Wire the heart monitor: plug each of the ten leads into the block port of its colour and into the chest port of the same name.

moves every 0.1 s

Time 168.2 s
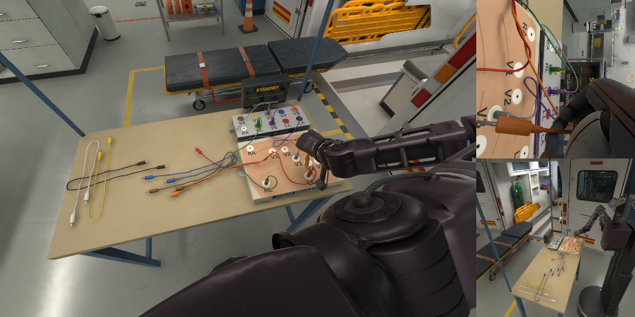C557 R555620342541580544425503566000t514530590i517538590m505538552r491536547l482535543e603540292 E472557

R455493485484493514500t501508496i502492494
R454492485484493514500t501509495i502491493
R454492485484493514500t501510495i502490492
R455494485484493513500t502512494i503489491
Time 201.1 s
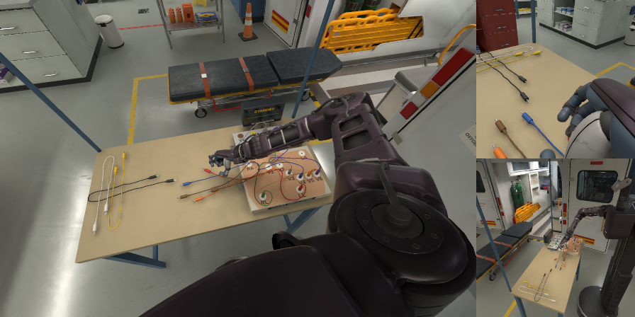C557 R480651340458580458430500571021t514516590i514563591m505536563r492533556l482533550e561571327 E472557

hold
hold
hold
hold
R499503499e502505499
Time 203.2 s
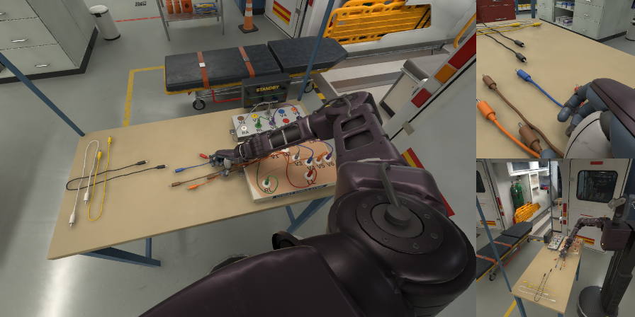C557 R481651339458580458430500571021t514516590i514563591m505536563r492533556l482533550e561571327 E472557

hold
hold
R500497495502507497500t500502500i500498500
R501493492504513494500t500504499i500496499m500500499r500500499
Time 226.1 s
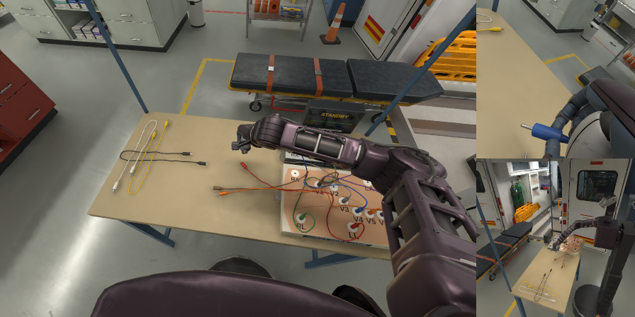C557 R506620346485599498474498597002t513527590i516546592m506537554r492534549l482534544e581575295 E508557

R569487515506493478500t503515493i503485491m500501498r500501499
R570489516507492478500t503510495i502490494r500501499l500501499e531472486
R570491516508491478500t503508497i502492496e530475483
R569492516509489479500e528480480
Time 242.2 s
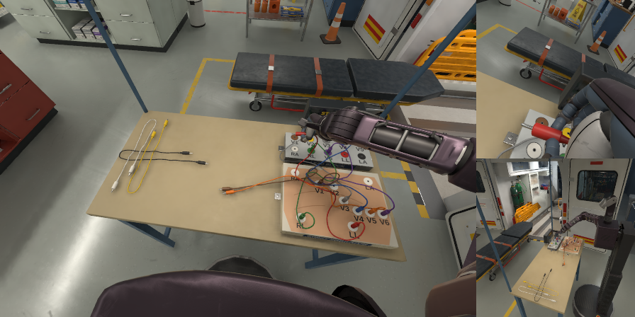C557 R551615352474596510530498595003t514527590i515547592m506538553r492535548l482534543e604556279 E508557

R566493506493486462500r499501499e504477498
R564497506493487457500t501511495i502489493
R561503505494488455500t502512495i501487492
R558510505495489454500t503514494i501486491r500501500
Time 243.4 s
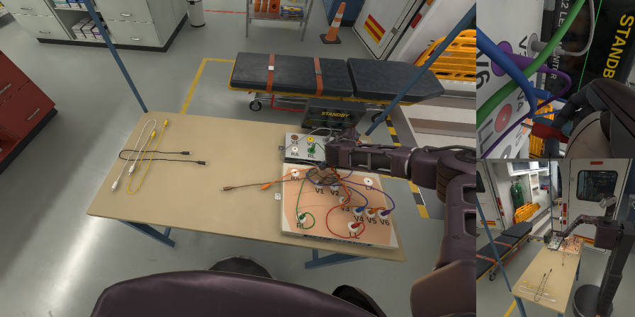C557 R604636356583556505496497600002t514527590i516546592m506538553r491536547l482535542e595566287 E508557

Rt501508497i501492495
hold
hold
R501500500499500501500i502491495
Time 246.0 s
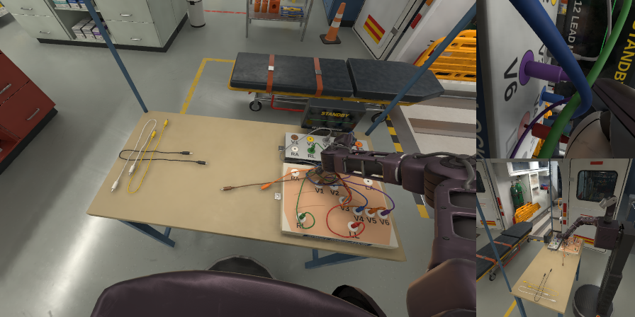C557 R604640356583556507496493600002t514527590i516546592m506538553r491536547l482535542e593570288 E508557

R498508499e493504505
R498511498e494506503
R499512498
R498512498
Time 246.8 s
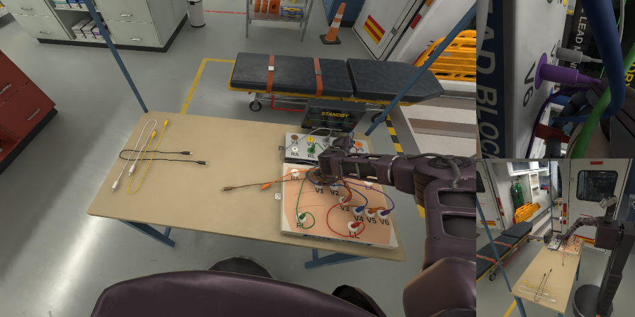C557 R604643357583555507497491600002t513528590i515547592m506538553r491536547l482535542e591572289 E508557

hold
R498506498
R499508498
R499509498
R498509498
hold
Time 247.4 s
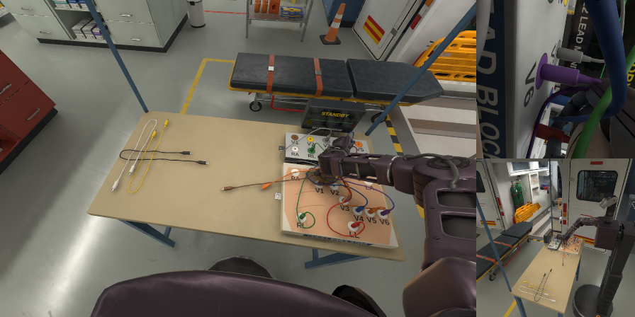C557 R604643357583555507497491600002t513528589i515547592m506538553r491536547l482535542e592572289 E508557

hold
R499504499498499506500t504519490i504482487l500500501
R500499499498499513500t503508497i502494494m500499504r500500502l501498502
R500498499499499518500t502496501i499508499m500498507r500497505l501497504
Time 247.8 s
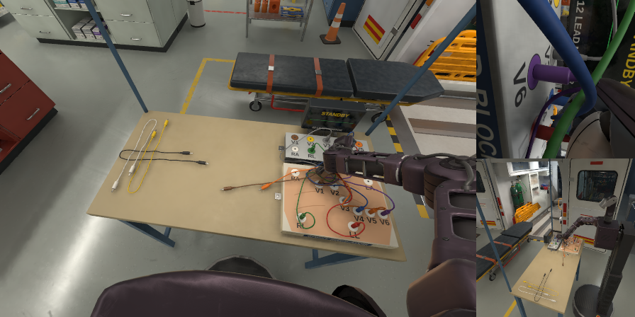C557 R604643356576564507497492600002t513528589i516548592m506537555r491536548l482534544e594570287 E508557

R499496499499500518500t501490501i498514499m500500506r500497506l501498506
R493486499500500513500t501488502i498514500m500500503r500498507
R488474499t500492501i498508501m499500503e510480496
R484459497499498502500t500498500m499500504r500500503
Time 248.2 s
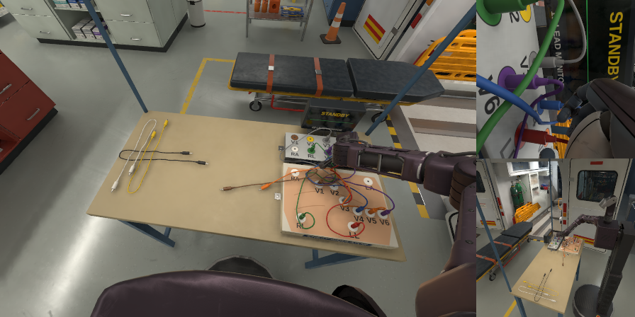C557 R600637356566575507498492600020t514517591i514562592m505536560r492533556l482533549e599565283 E508557

R483447495496496504500i500499500m500500503r500501501l500500501
R481440490493493509500r500501500
R476441486492489516500e522461475
R461457481491485524500
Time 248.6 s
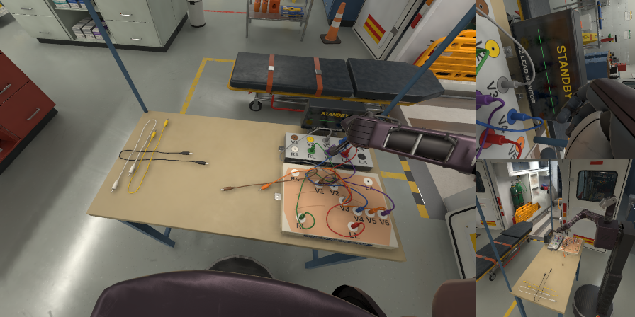C557 R592616352553584507488500599018t514518591i514561591m505536563r492534556l482533550e606551277 E508557

R447477477491482530500
R437496475490481533500
R435507476489482533500e504498494
R436517477488483532500e498502504
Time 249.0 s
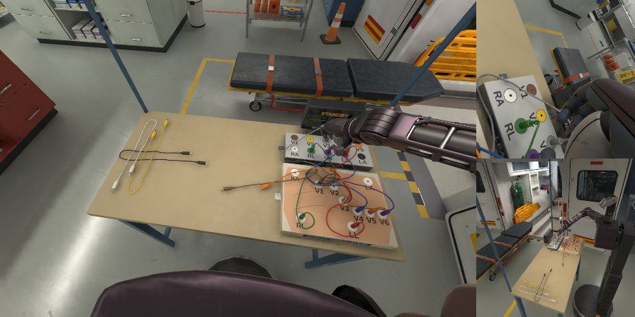C557 R568615343513599502464503593018t514518591i514561591m505536563r492534556l482533550e610547271 E508557

R438524479487483530500
R441531480487484528500
R444535482486485526500
R451539484486486523500
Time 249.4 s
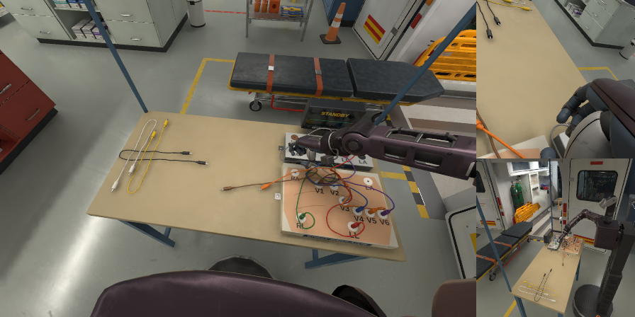C557 R545627334479596483444503583018t514518591i514561591m505536563r492534556l482533550e606551277 E508557

R457542487486487521500
R466543489487488519500
R472541491488490517500
R481532493491492513500
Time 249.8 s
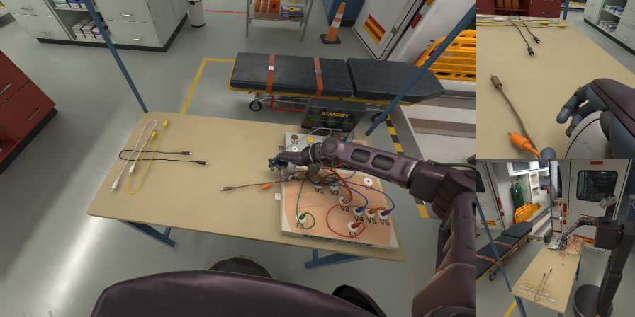C557 R532643330462584463431501573018t514518591i514561591m505536563r492534556l482533550e598572281 E508557

R487522495494495508500
R493511498
R497504499499499501500
hold
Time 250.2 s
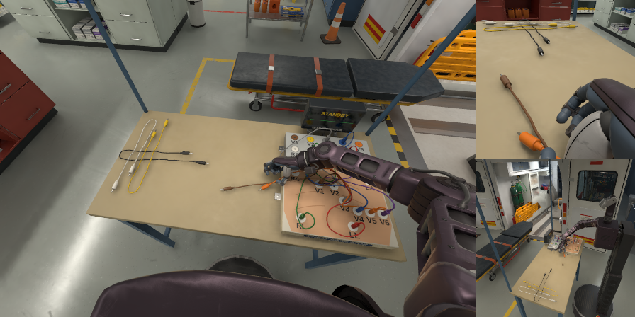C557 R530647329459581458429500570018t514518591i514561591m505536563r492534556l482533550e593579282 E508557

hold
hold
R495501497506504493500
R491502495511506487500
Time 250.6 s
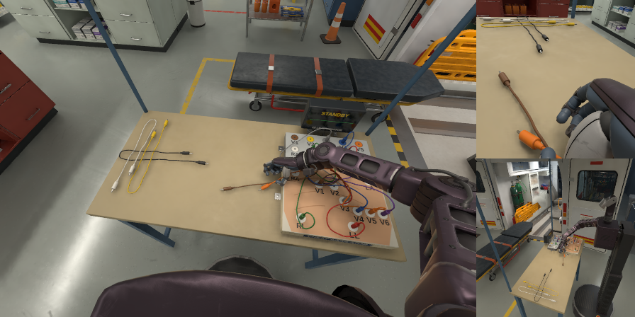C557 R529647329462584462431501572018t514518591i514561591m505536563r492534556l482533550e593579282 E508557

R490501494511506487500
R492500495508505491500
R494501497506504494500
R495502497505503494500
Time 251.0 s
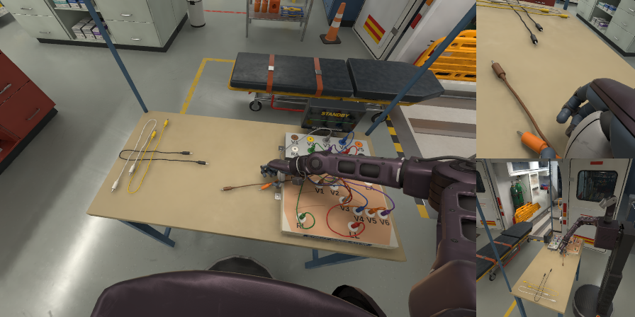C557 R527648328471592474436501577018t514518591i514561591m505536563r492534556l482533550e595570285 E508557

R496502498505503493500e492478517
R493500495504502494500e494487511
R491500494504502496500
R493501495505503495500
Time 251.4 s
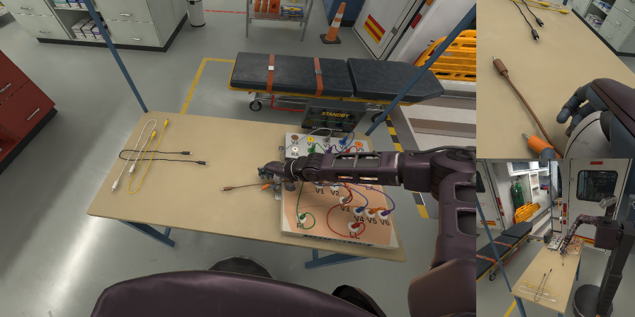C557 R525649326477595480438501578018t514518591i514561591m505536563r492534556l482533550e594566289 E508557

R497501497506504493500
R498500499506504493500e505524482
hold
hold
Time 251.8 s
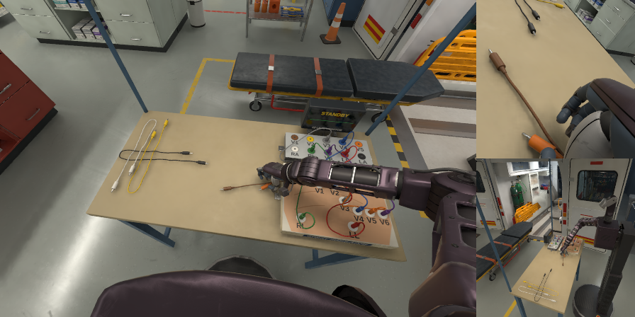C557 R524649326483598487441500581018t514518591i514561591m505536563r492534556l482533550e596575282 E508557

hold
hold
R501506500t501505500i501495500
R502512501
R501516500i500495500
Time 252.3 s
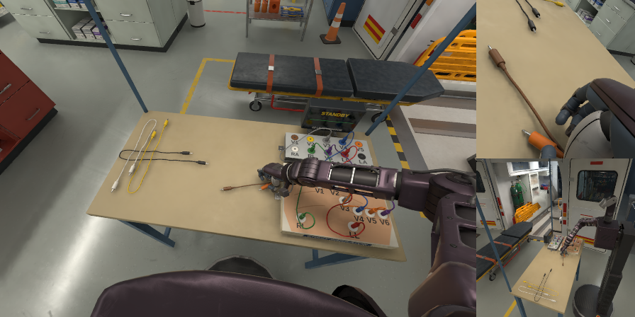C557 R525651327483598487441500581013t514521591i515557591m505536563r492534556l482533550e595575282 E508557

R501515500i500495500
R500509500t500501500i500495500
Rt500502500i501495500
Rt500503500i501495500
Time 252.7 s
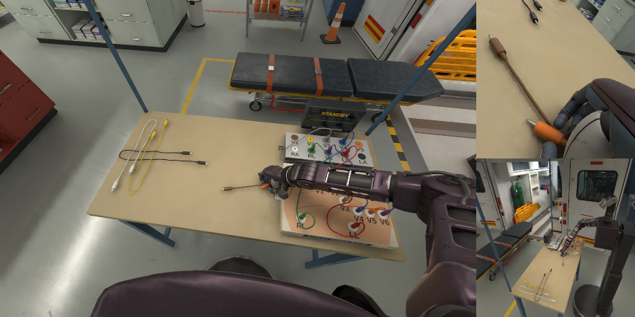C557 R525655327482598487441500581008t515523591i515552592m505536563r492534556l482533550e594577282 E508557

Ri501495500
Rt500499500i501495500
Ri501494499
Rt500499499i501494499
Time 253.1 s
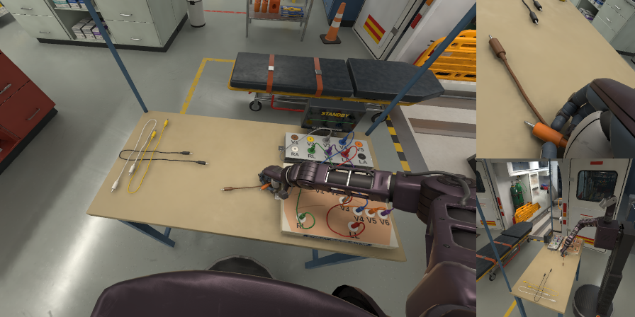C557 R525655327483598487441500581007t515523591i516548593m505536563r492534556l482533550e594577282 E508557

Ri500494498
Ri500493498
hold
Rt500502500i501497498r500500499
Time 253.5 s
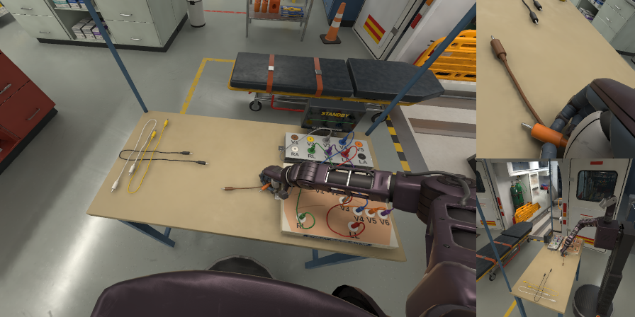C557 R525655327483598487441500581006t515522591i516544593m505536562r492534556l482533550e594577282 E508557

Rt500506498i501495496m500500498r500500497l500500498
Rt500506498m500500497
Rt500504499
Ri500498500m500500497r500500498l501500498
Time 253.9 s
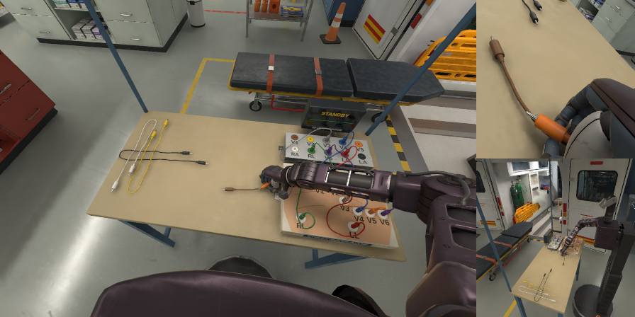C557 R525655327483598487441500581000t515527589i517541590m506537560r492534553l482533548e594577282 E508557

Rt500502500r500500498
Rt500503500i500497499m500500497r500500498
Rr500501498l500501499
Rt501504499i501497498
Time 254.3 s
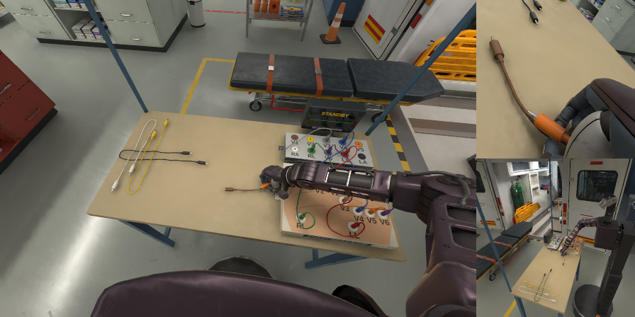C557 R525655327483598487441500581000t514528590i516540591m506537557r492534551l483533546e594577282 E508557

Ri501496498
hold
hold
hold
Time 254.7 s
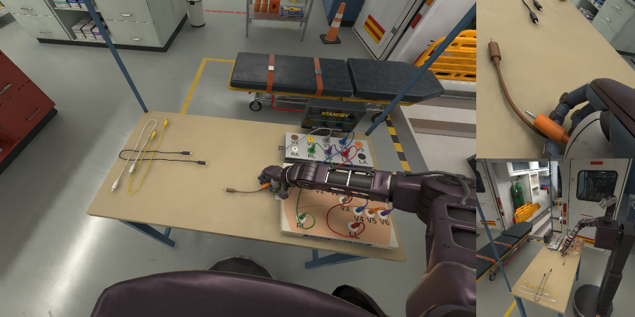C557 R525655327483598487441500581000t514528590i518540591m506537556r492535550l482534546e594577282 E508557

Rt501505498i499496497
R499497499t501509497i500493495
R499489499501500500500t502513494i501489492m500501499r500501499l500501499
R500477500501500499500m500500498r500501498l500500498
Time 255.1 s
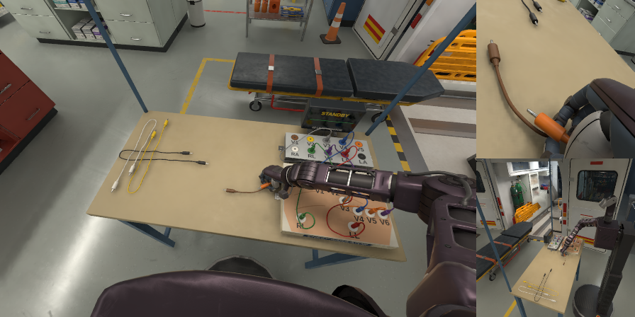C557 R525654327483598487441500581000t515529590i517540591m506537556r492535550l482534546e595577282 E508557

R506461502504499496500i502489492m500500498l500500498
R512448505506499491500t502513493i503488491m500500498r500501498l500501498
R519441508509499488500t502515492i503487490l500501499
R525441511510499486500t502517491i503486488m500501499e517463494
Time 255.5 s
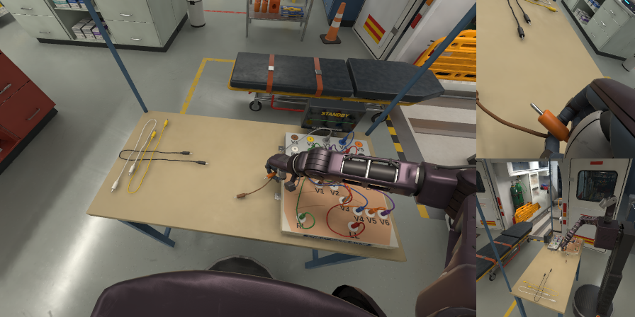C557 R530636329492600495440500580000t515530590i517538590m506537554r492536548l482535543e601567280 E508557

R537449515512499484500m500501499e517463490
R548459520513499482500t502516491e516468486
R558470524514498482500e516474481
R563478526514498482500
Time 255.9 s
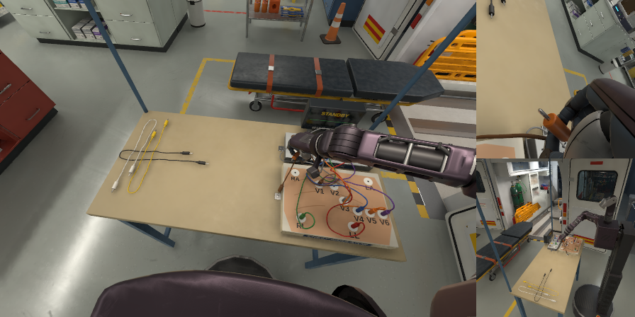C557 R549619337514598512439499579000t515530590i517538590m506538553r492536548l482535543e607555275 E508557

R565485527514497482500
R567488528514497481500
R567491528515495482500
R567494528516494482500
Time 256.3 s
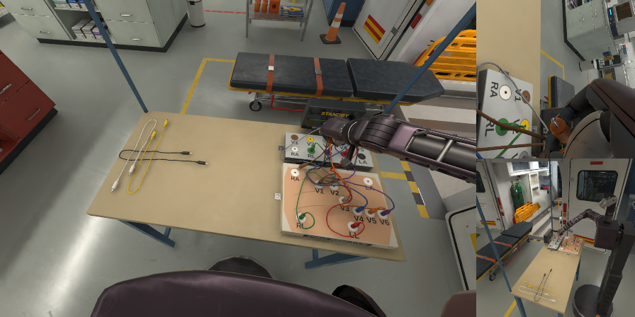C557 R575614348536588531435499576000t515530590i517538590m506538553r492536548l482535543e612551267 E508557

R568496528517493481500r499500499
R568499528518493482500
R564505528517493483500
R560513527517493485500
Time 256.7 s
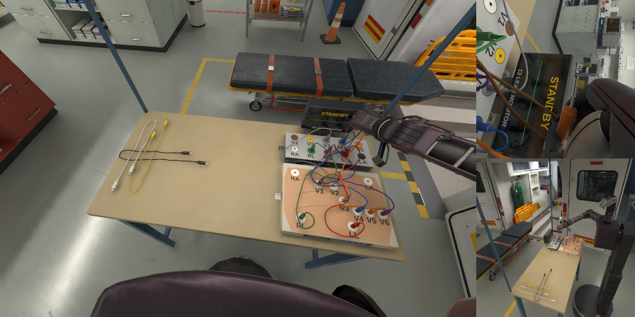C557 R602613360550568553428499569000t515530590i517538590m506538553r491536547l482535543e613554264 E508557

R547525525514492488500
R536537520511493492500
R521544513508495496500
R512546506
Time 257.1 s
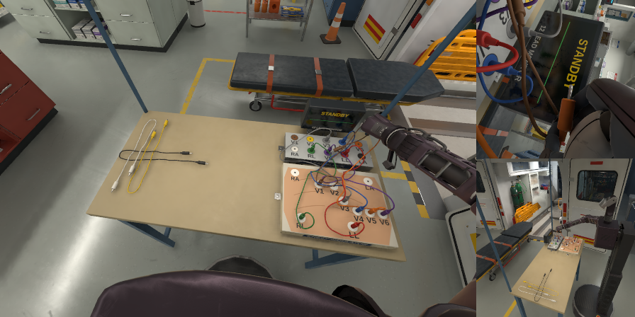C557 R618625369552553567422498562000t515530590i517538590m506538553r491536547l482535543e607571267 E508557

R504539501502499500500
R500527499
R498514499
hold
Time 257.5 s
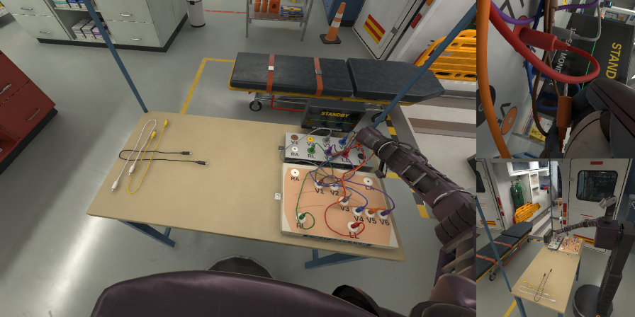C557 R619637370551552569421497561000t515530590i517538590m506538553r491536547l482535543e601581270 E508557

hold
hold
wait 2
R499498500
hold
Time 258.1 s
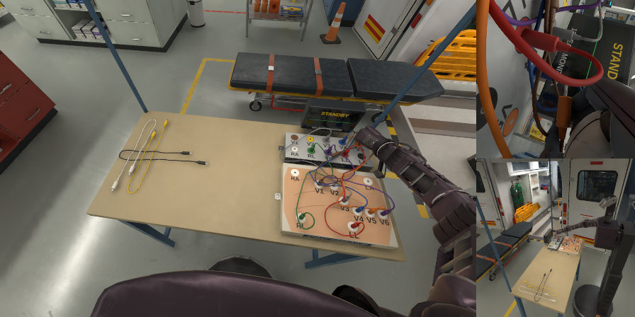C557 R619637370551552569421497561000t515530590i517538590m506538553r491536547l482535543e601581270 E508557

hold
hold
R493485496499500500500t501515492i503487489
R486472492497500500500t501514492
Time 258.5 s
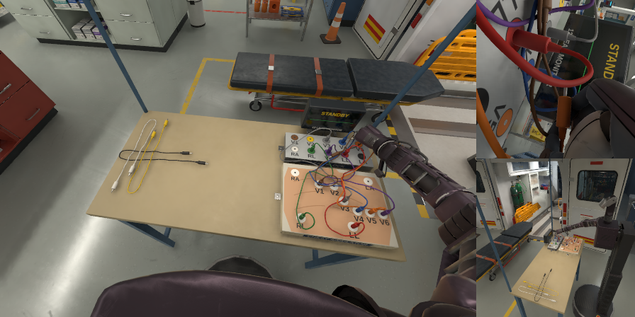C557 R618633369551552568421497561000t515530590i517538590m506538553r491536547l482535543e602580269 E508557

R480461488495500501500t501514493i503488490
R475459485494501502500t501513493
R469463484494503503500i503489491
R463469484494505504500
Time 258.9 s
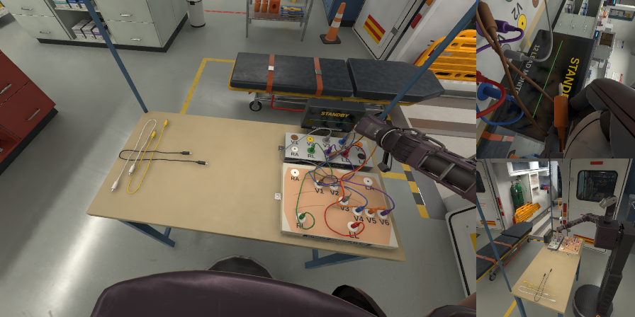C557 R608619364552558563423500564000t515530590i517538590m506538553r491536547l482535543e611564264 E508557

R459474484494506505500
R457474485495506505500
R456474485495506505500
R457474485495506504500t501512494
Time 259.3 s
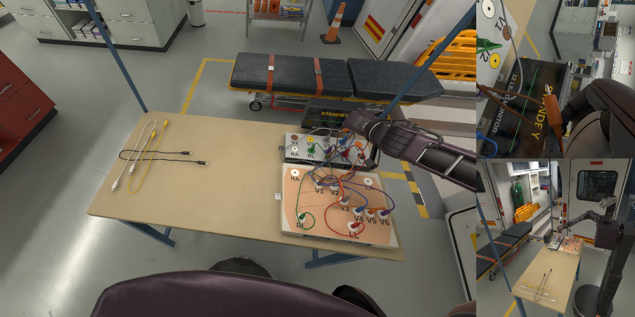C557 R592610358552566554429499570000t515530590i517538590m506538553r491536547l482535543e613556262 E508557

R456477486495506505500e498487509
R454480488495507505500e495491515
R452488491494508506500
R450496494494508507500
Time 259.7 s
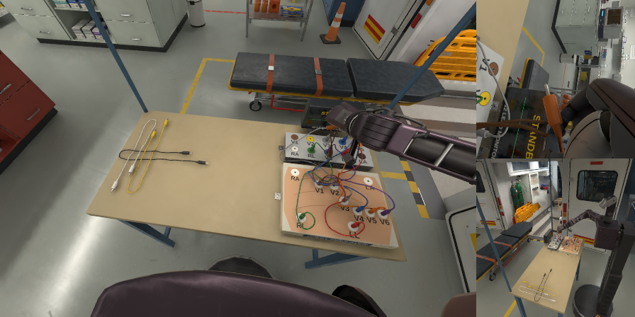C557 R574603353552573544436500577000t515530590i517538590m506538553r491536547l482535543e611553267 E508557

R449500497494508508500
R449503498495509509500
R448503498494509509500
R449503498494508508500e474505534
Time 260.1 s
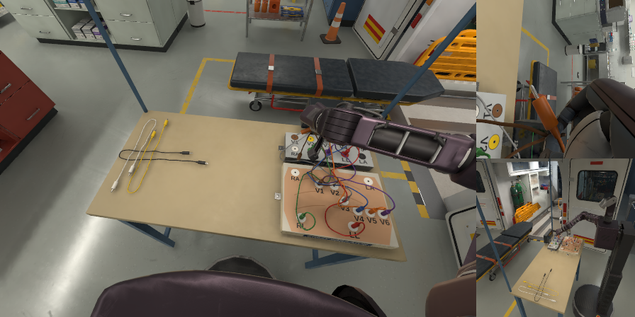C557 R555605352547582532445499584000t515530590i517538590m506538553r491536547l482535543e604556280 E508557

R449503498494508508500e470506534
R449505498495509508500e469501533
R451511499495509510500e467496532
R454517502495508511500e468496528
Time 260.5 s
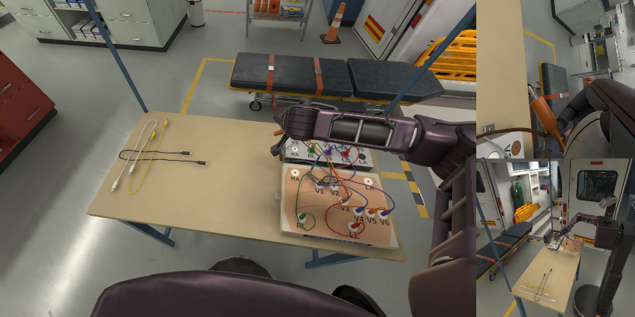C557 R536608351540589521455499590000t515530590i517538590m506538553r491536547l482535543e592557293 E508557

R458522505494508513500e471507521
R460525506494508514500e472517516
R461527506494508514500
R462526505495507513500
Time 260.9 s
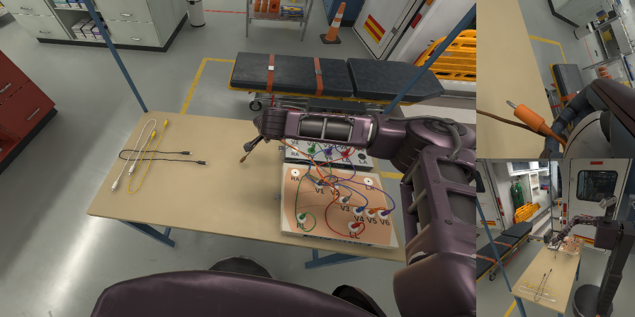C557 R520619353525596509466500594000t515530590i517538590m506538553r491536547l482535543e580561300 E508557

R469521504497506511500
R479514502498504507500
R489506501499502504500
hold
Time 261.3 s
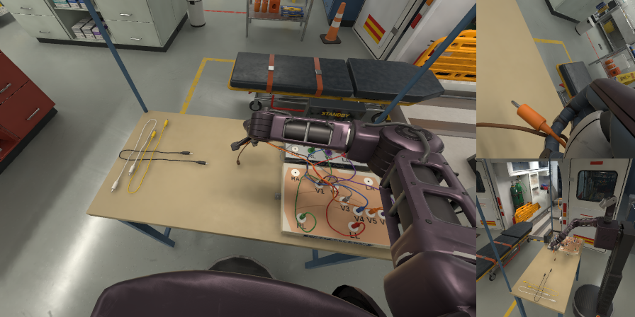C557 R513624354517598505470500595000t515530590i517538590m506538553r491536547l482535543e574568302 E508557

hold
hold
hold
R499500499
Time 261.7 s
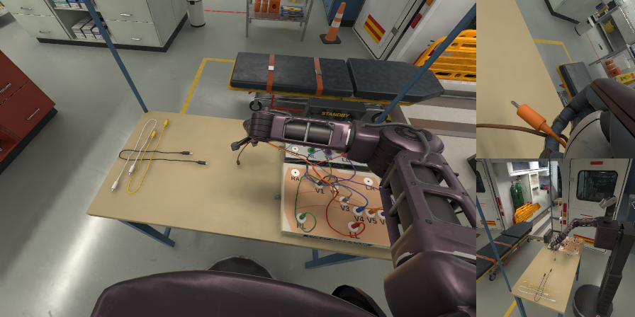C557 R513624354516599505470500595000t515530590i517538590m506538553r491536547l482535543e574568302 E508557

hold
hold
R499500499
hold
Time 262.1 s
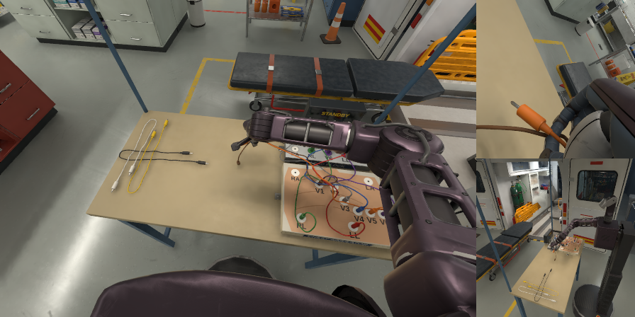C557 R513624354516599505470500595000t515530590i517538590m506538553r491536547l482535543e574568302 E508557

hold
hold
hold
R501511503500505502500
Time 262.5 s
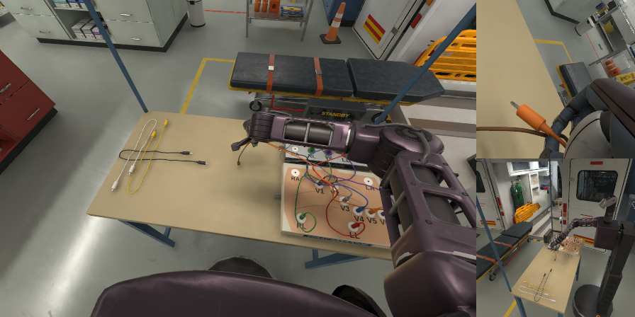C557 R513624354516599505470500596000t515530590i517538590m506538553r491536547l482535543e574568302 E508557

R503524506499510505500
R506536509499515508500
R508540510499516509500e493524493
R511542509499517508500e493524492
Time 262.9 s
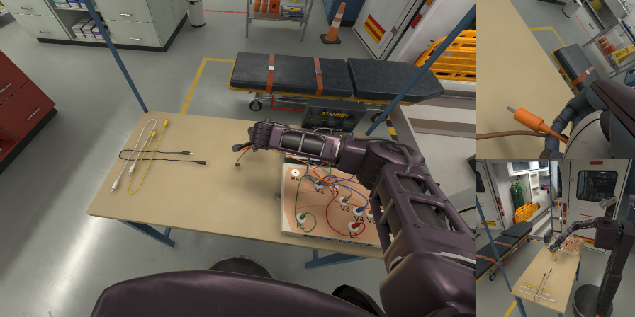C557 R516638358507600501489500599000t515530590i517538590m506538553r491536547l482535543e572576300 E508557

R512539507500515507500e493522492
R510530505500512505500
R507520503500508503500
R503510501
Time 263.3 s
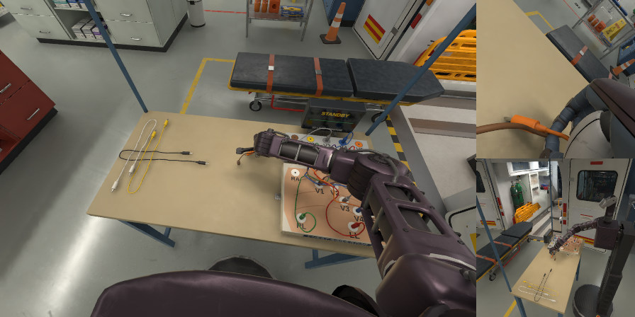C557 R519649360500600500504500600000t515530590i517538590m506538553r491536547l482535543e569583297 E508557

R500504500501502500500
hold
hold
hold
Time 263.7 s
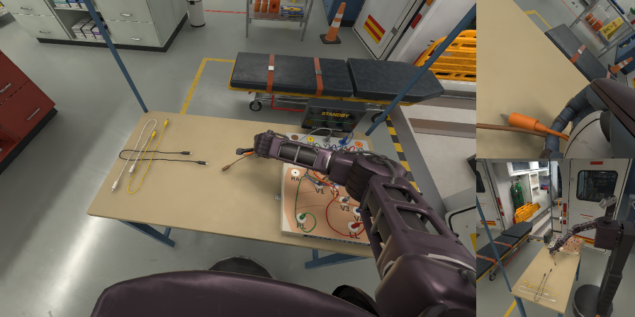C557 R519650360501600500505500600000t515530590i517538590m506538553r491536547l482535543e569584297 E508557

hold
hold
Rt501510496i502493494m500500501r500500501
Rt499496503i499508503m500499504r500500502l501499503
